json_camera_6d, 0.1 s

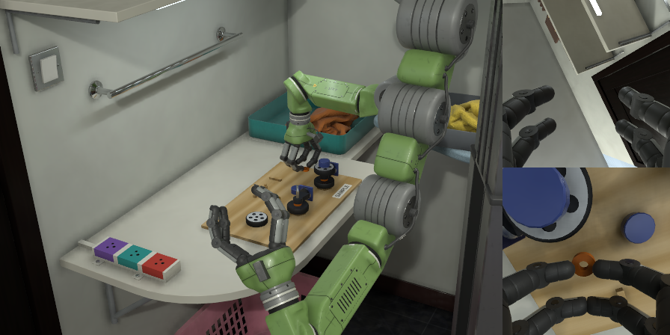R 147 1 1988, 4 89 45, -78 31 -55, 14, tips 18 -17 131, 18 13 131, -18 6 129, -18 -6 129. L -18 60 1113, -39 -90 21, -87 43 23, 61, tips 19 39 147, 18 -39 147, -18 -39 147, -18 39 147. Base. Camera 1697, -4 -90 -44
{"right": {"position": [0.147, 0.001, 1.988], "rotation": [0.627, 0.324, -0.708, -0.778, 0.313, -0.545], "gripper": 0.014, "thumb": [0.018, -0.017, 0.131], "index": [0.018, 0.013, 0.131], "middle": [-0.018, 0.006, 0.129], "ring": [-0.018, -0.006, 0.129]}, "left": {"position": [-0.018, 0.060, 1.113], "rotation": [0.293, 0.095, 0.951, -0.873, 0.432, 0.226], "gripper": 0.061, "thumb": [0.019, 0.039, 0.147], "index": [0.018, -0.039, 0.147], "middle": [-0.018, -0.039, 0.147], "ring": [-0.018, 0.039, 0.147]}, "base": [0.000, 0.000, 0.000]}

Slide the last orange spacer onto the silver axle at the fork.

{"right": {"position": [0.135, 0.002, 1.941], "rotation": [0.817, 0.219, -0.534, -0.575, 0.389, -0.720], "gripper": 0.000, "thumb": [0.018, -0.012, 0.129], "index": [0.018, 0.006, 0.127], "middle": [-0.018, 0.003, 0.128], "ring": [-0.018, -0.003, 0.127]}, "left": {"position": [-0.018, 0.061, 1.113], "rotation": [0.293, 0.095, 0.951, -0.873, 0.432, 0.226], "gripper": 0.062, "thumb": [0.019, 0.039, 0.147], "index": [0.018, -0.039, 0.147], "middle": [-0.018, -0.039, 0.147], "ring": [-0.018, 0.039, 0.147]}, "base": [0.000, 0.000, 0.000]}
